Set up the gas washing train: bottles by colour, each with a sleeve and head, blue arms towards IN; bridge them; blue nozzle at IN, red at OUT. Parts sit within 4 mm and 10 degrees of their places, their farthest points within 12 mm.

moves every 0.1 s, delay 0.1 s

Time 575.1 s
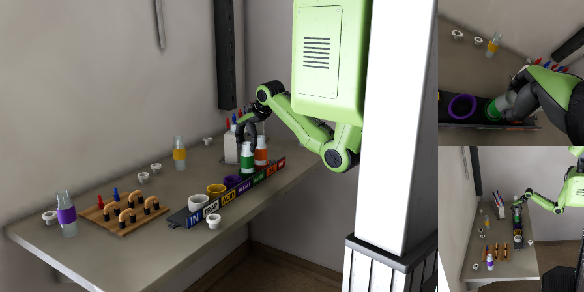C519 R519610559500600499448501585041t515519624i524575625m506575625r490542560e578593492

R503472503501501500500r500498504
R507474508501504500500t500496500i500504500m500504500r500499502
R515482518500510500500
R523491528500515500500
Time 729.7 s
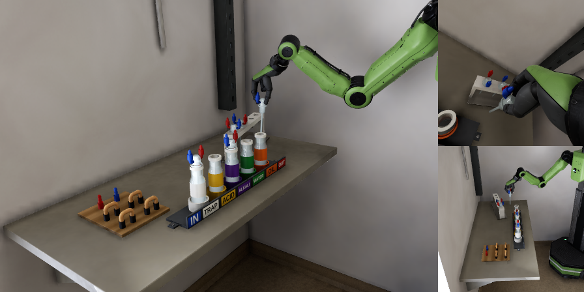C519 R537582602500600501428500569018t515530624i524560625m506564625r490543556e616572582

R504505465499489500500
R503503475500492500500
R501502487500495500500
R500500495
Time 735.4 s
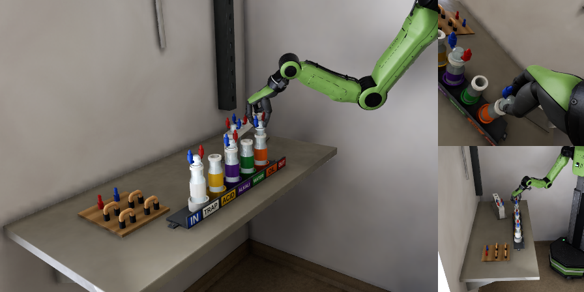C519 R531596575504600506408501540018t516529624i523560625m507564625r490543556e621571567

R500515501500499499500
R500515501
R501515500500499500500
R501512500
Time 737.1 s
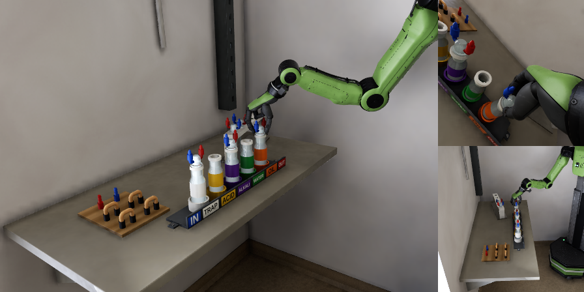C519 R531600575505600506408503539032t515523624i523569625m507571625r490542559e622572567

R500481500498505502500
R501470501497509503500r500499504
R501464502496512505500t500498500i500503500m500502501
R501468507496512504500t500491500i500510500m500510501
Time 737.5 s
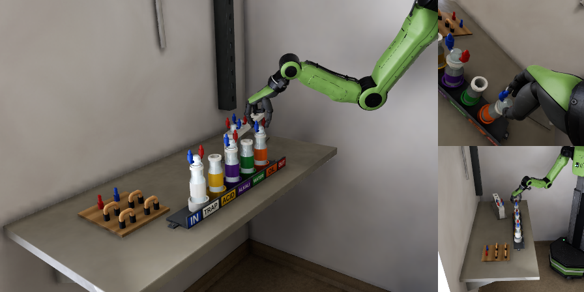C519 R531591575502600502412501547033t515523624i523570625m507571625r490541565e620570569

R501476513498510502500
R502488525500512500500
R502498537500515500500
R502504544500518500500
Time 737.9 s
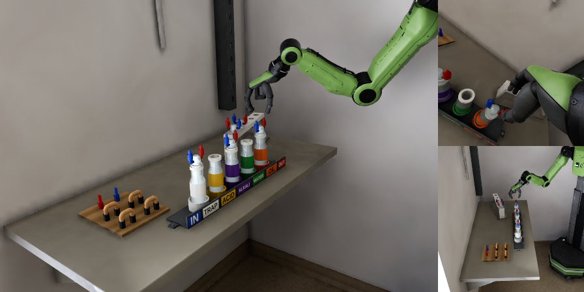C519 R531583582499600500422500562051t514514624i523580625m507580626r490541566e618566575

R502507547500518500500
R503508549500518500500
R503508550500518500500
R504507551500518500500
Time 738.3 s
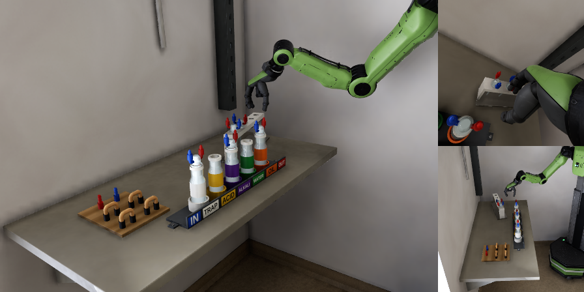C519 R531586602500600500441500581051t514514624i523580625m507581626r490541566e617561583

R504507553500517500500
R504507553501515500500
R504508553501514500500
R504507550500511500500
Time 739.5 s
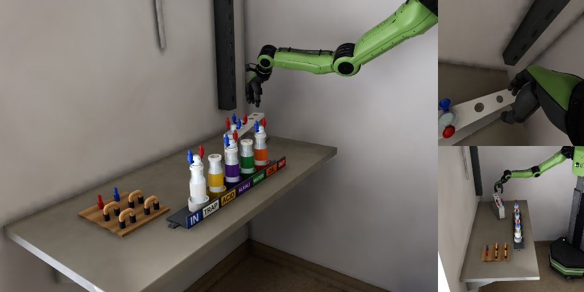C519 R532593645499600500473500596051t514514624i523580625m507581626r490541566e609546593

B500500507
B500500523
R499500498 B500500540
B500500548
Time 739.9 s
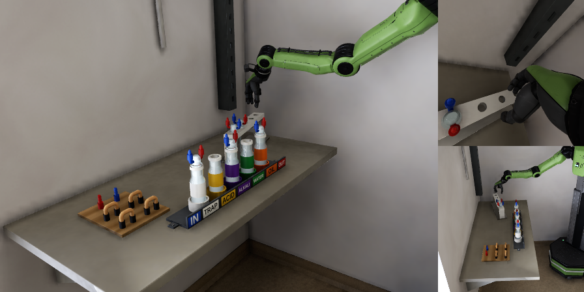C519 R529593642499600500471500596051t514514624i523580625m507581626r490541566e607546592

B500500542
B500500526
hold
R502500503
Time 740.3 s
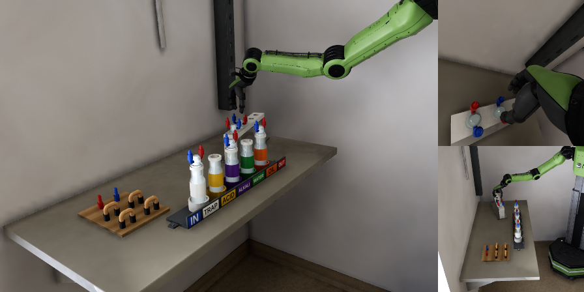C519 R513593622499600500459499591051t514514624i523580625m507581626r490541566e597547583

hold
hold
hold
hold
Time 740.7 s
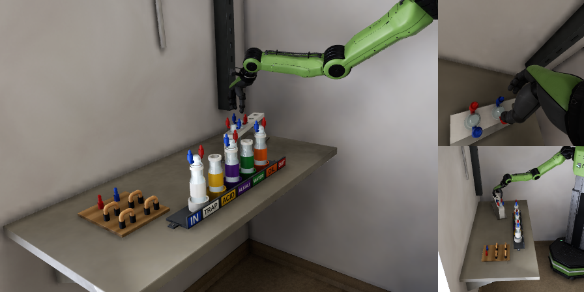C519 R514593623499600500460500592051t514514624i523580625m507581626r490541566e597547583

hold
R500510500500498500500
R499520500500496499500
R499524500500496499500
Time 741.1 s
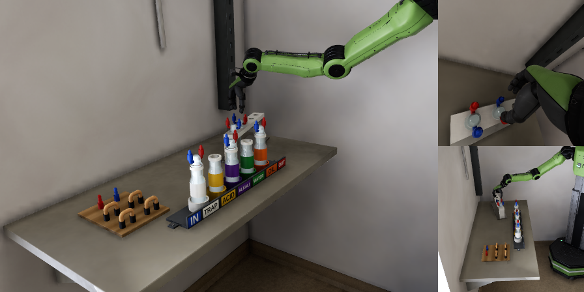C519 R514595623500600500458500591051t514514624i523580625m507581626r490541566e597547582

R499519500500496500500
R501515500
R504511501
R507506504500503500500
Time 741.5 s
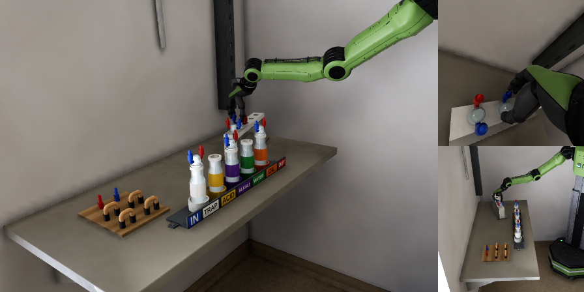C519 R514603624500600500454500589051t514514624i523580625m507581626r490541566e597548581

R509502506500505500500
R509499507500506500500
R508500507500505500500
R506500505500504500500
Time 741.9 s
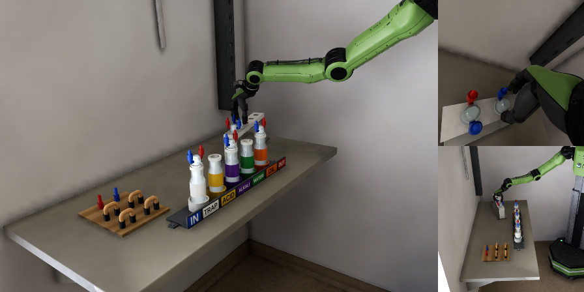C519 R517604626500600500459500591052t515514624i523580625m507581626r490541566e599549583

R503500503
hold
hold
R500499500
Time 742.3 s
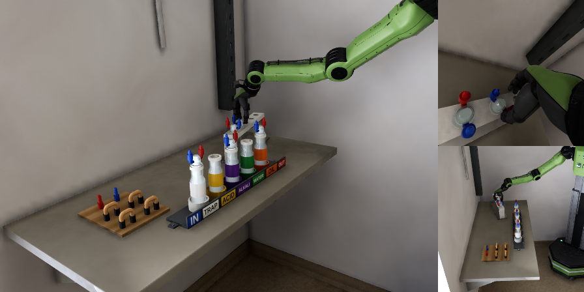C519 R518604627500600500463500593052t515514624i523580625m507581626r490541566e599549583

hold
R500500499
R498501494500498500500
R496502489500496500500t500505500i500496500m500495500
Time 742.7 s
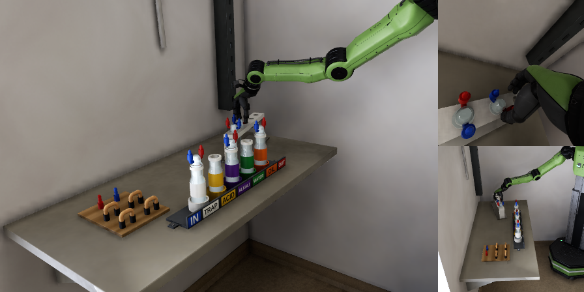C519 R518604627500600500462500593052t515514624i523580625m507581626r490541566e599549583

R495504487500494500500i500498500m499497499
R495506489500494500500t501513499i500494500m499494499r500500498
R496504493t500502500i500499500m500498500r500499500
Rt501508499i500495499m500494499r500500499
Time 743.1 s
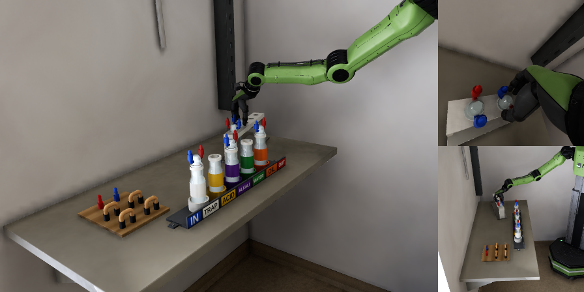C519 R517606623500600500456500590042t515520624i523577625m506576625r490541565e600550582

Rt500495500i501500500m500501500r500500502
Rt500501500i500497500m500497500
Rt500508501i500490501m500490501
Ri500489500
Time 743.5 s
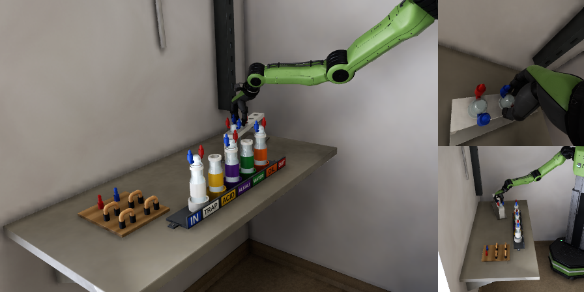C519 R516606622500600500455500589037t515521624i524574625m506574625r490540566e599550581

Rt500510500i500489500m500489500
Rt500504499i500499499m500499499r500500499
Rt501513495i499495498m500497497r500500497
Rt502522491i498492496m500493495
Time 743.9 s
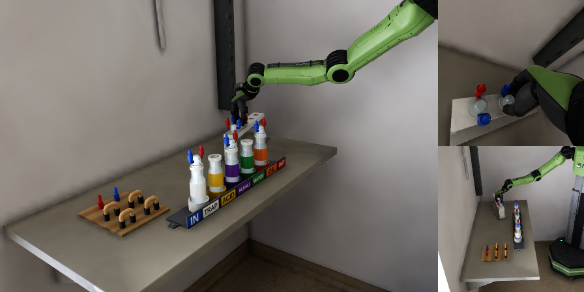C519 R516606622500600500455500589021t515529625i524565626m506564626r490540566e599550581

Ri498490497m500491496r500500497
Ri498489497r500500497
Rt501521492i498487496m499489496
Rt501521493r500500497
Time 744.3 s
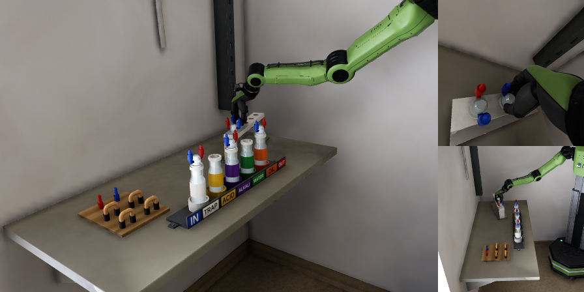C519 R516606622500600500455500589018t516532623i523566625m506564624r490541562e599550581

R500498500
R500487500500502500500r500501497
R500473500500505500500
R500458500500507500500
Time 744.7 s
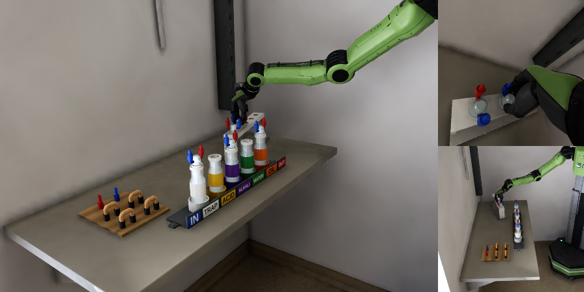C519 R516603622500600500457500590018t516531624i523565625m505563624r490541558e599550582

R501448499500508500500r500501498
R501446499500507500500
R501450500500505500500
R500460500
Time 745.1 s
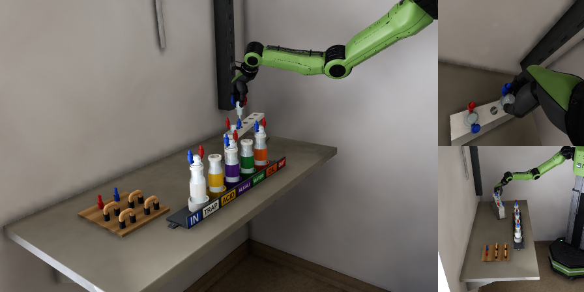C519 R516582622500600500467500594018t516531624i523565625m505563624r490542556e597544585

R500472500500501500500
R500486500
R500495500
hold
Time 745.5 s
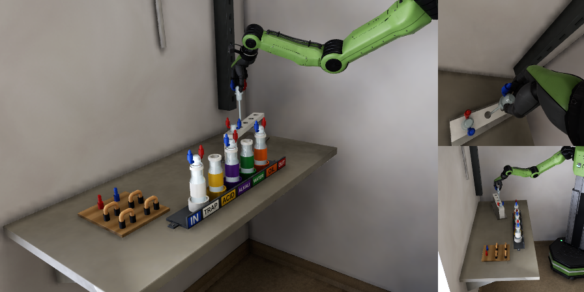C519 R516572622500600500468499595018t516531624i523565625m505563624r490542556e596542586

hold
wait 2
R501500499
hold
hold
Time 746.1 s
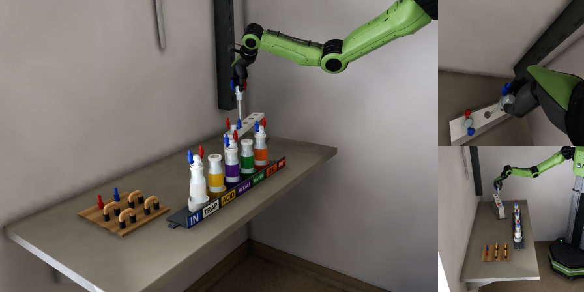C519 R516572622500600500468499595018t516531624i523565625m505563624r490542556e596542586

hold
B500500495
Rt500521492i499487496m500491496r500501500 B500500481
R501500501 B500500462
B500500448
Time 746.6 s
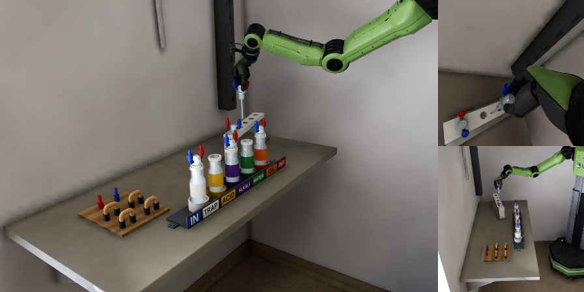C519 R520572627500600501472499596018t515531624i524565625m505563624r490543556e598542588

B500500445
R501499501 B500500452
R499499499500500500500 B500500468
hold
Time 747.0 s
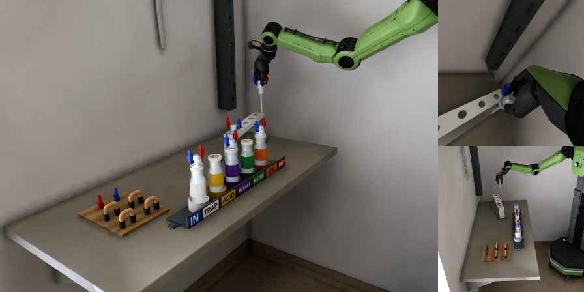C519 R541572650500600500486500599017t514532623i524564625m505564624r490543556e612542598

R498499497
hold
hold
hold
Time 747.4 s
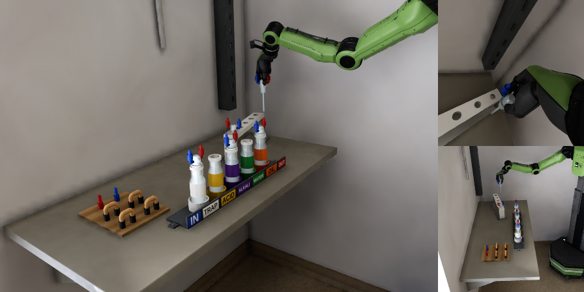C519 R542572650500600500487500599017t514532623i524564625m505564624r490543556e613542600

R501500500
Rt503521492m500490496
hold
hold
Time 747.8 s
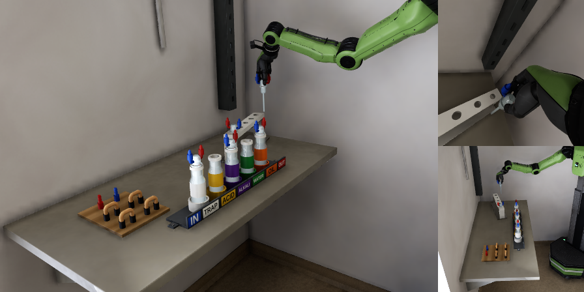C519 R542572650500600500487500599017t514532623i524564625m505564624r490543556e613542600

hold
R496499489500497500500
R491498476500494500500
R485497461500489500500
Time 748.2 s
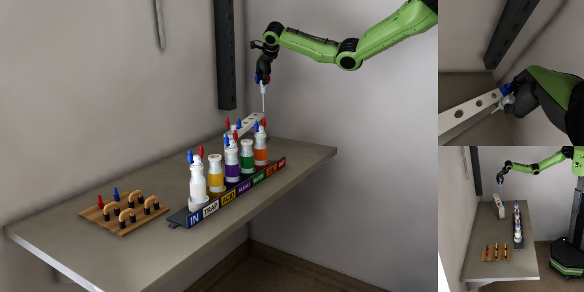C519 R541572647500600500484500599017t515532623i524564625m505563624r490543556e613543599

R482496453500485500500
R480497450500482500500
R480496452500481500500
R480497453500481499500
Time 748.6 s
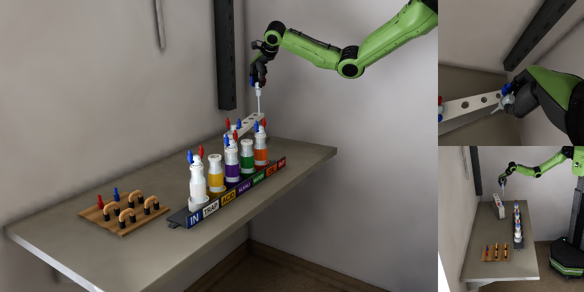C519 R534571626500600501459499591017t515532623i524564625m505563624r490543556e612550592

R480497454499481499500
R479497456500481500500
R478497457500481500500
R477498458500481500500
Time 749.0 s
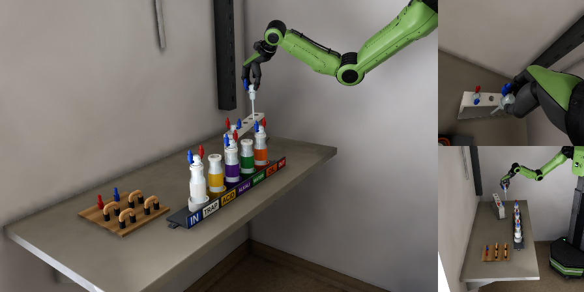C519 R527570609500600500438500579017t515532623i524564625m505563624r490543556e610553585

R476499457500481500500i497487495
R480500453500481500500
R485500449500482500500
R491500446500482500500
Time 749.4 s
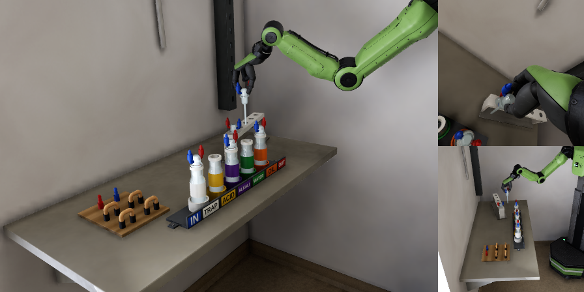C519 R519570588500600500417500556018t515531623i523564625m505563624r490543556e604556572

R496500445500482500500
R499500447500482500500
R500500451500483500500
R500500461500487500500
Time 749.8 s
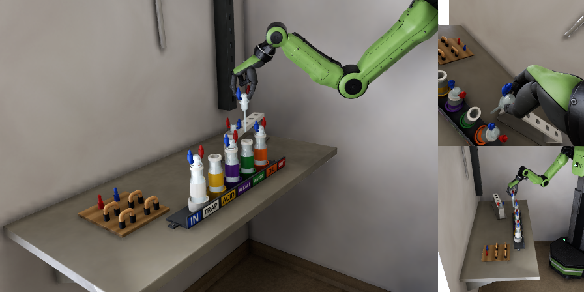C519 R518570566500600501405500532018t515531623i523564625m505563624r490543556e603560560

R500500472499491500500
R500500485
R500500494500498500500
hold
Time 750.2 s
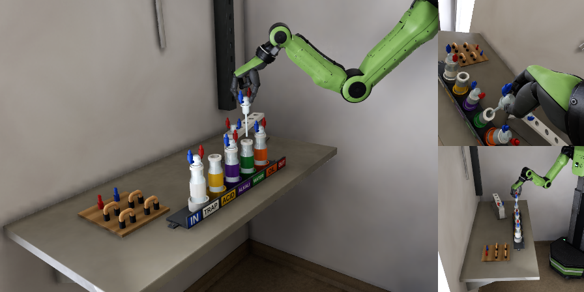C519 R519570559500600500403500525018t515531623i523564625m505563624r490543556e603561555

hold
hold
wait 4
R501511500500501501500t504523492i498486496m501489496
R502522500499501502500t504524491i498485495
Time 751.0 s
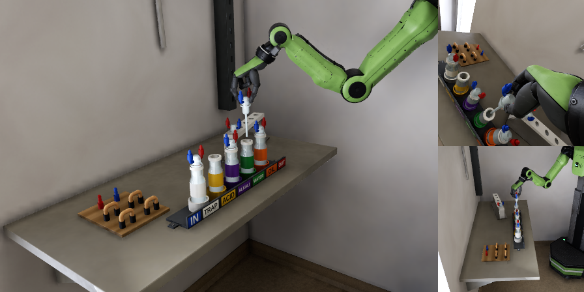C519 R519570559500600500403500524018t515531623i523564625m505563624r490543556e603561555

R502530501t503524491
R501530501500500502500
R500531500
R500531499
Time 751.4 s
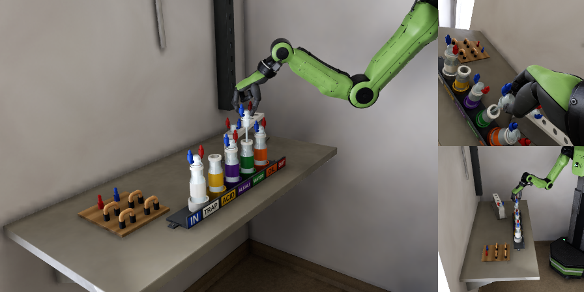C519 R519582559497600500403498525018t516531624i523564625m507563625r490543556e609566555

R500527499500499500500
R500522500
R500516500
R500512500
